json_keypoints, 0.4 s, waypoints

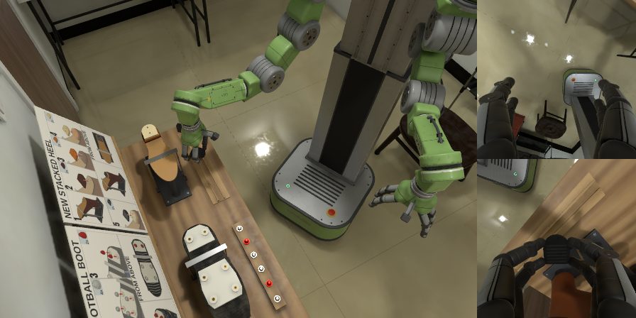R 522 -325 870, 1 0 -100, 94 33 1, 33, tips 19 -24 146, 18 25 146, -18 27 146, -18 -26 146. L 398 326 987, 0 0 -100, 0 -100 0, 126, tips 18 74 147, 18 -74 147, -18 -74 147, -18 74 147. Base. Camera 971 230 1922, -41 -34 -85, -60 80 -3
{"right": {"points": [520.7, -324.9, 989.8, 497.1, -333.2, 869.5, 547.0, -315.8, 870.1], "thumb": [18.5, -24.3, 145.6], "index": [18.4, 24.5, 145.6], "middle": [-18.4, 26.8, 145.8], "ring": [-18.4, -26.4, 145.7]}, "left": {"points": [398.4, 325.7, 1107.1, 398.2, 252.7, 987.0, 398.3, 398.8, 987.2], "thumb": [18.4, 74.0, 146.6], "index": [18.4, -74.1, 146.5], "middle": [-18.4, -74.1, 146.5], "ring": [-18.4, 74.1, 146.5]}, "base": [0.0, 0.0, 0.000]}

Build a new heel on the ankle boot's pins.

{"right": {"points": [525.6, -352.2, 1047.6, 518.0, -369.8, 927.6, 534.1, -334.4, 927.6], "thumb": [18.4, -13.0, 141.9], "index": [18.4, 7.4, 140.6], "middle": [-18.4, 7.6, 140.1], "ring": [-18.4, -7.3, 139.7]}, "left": {"points": [398.2, 325.5, 1107.1, 398.2, 252.6, 987.1, 398.3, 398.7, 987.2]}, "base": [-0.1, 0.4, -0.001]}
